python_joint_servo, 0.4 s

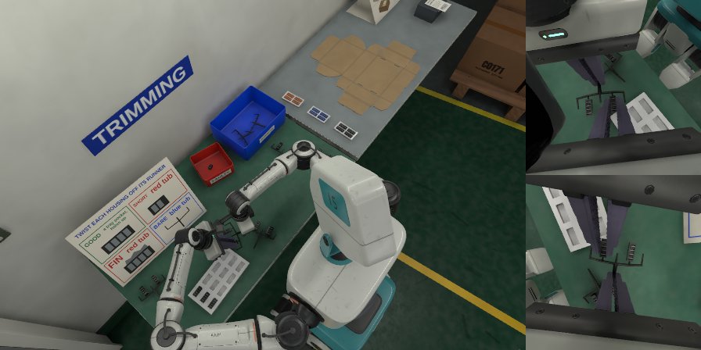R joints 80 4 -80 91 79 -99 18, 404 48 858, 0 0 -100, 91 -40 0, 6. L joints 99 48 -108 104 120 -65 112, 404 117 864, -20 -43 -88, -91 41 1, 13. Torso joints 302. Base. Camera 22 319 2141, 33 -34 -88, -77 -63 -4
right.servo_j([1.388, 0.077, -1.398, 1.584, 1.385, -1.731, 0.322])
right.gripper.move(0.006)
left.servo_j([1.720, 0.832, -1.877, 1.812, 2.096, -1.138, 1.954])
left.gripper.move(0.013)
torso.move(0.302)
base.move(0.000, 0.000, 0.000)

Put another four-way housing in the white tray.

right.servo_j([1.386, 0.078, -1.399, 1.585, 1.385, -1.731, 0.322])
right.gripper.move(0.000)
left.servo_j([1.695, 0.659, -1.887, 1.562, 2.236, -1.352, 1.954])
left.gripper.move(0.000)
torso.move(0.303)
